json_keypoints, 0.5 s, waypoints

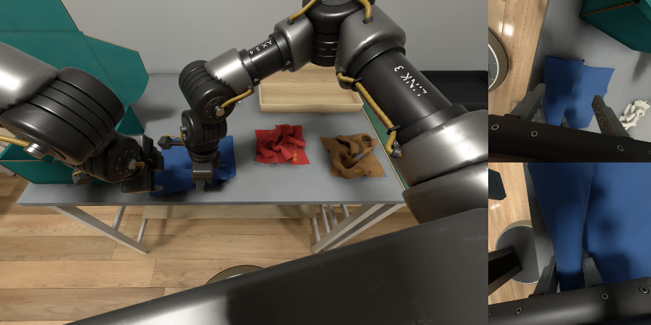R 427 34 17, 0 21 -98, 99 -10 -2, 32. L 433 127 94, 43 -5 -90, 90 -11 43, 75. Base. Head -14 55. Camera 120 -17 514, 56 -14 -82, -24 -97 0
{"right": {"points": [427.0, 8.1, 134.6, 401.3, 36.3, 17.9, 452.9, 31.0, 16.8]}, "left": {"points": [382.3, 133.2, 201.9, 476.2, 121.7, 114.0, 390.6, 131.8, 73.1]}, "base": [0.0, 0.0, 0.000], "head": [-0.243, 0.961]}

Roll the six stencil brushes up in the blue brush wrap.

{"right": {"points": [451.2, 6.7, 136.6, 404.7, 36.1, 27.0, 453.6, 31.1, 16.4]}, "left": {"points": [382.4, 133.1, 201.9, 476.3, 121.6, 114.0, 390.7, 131.7, 73.0]}}
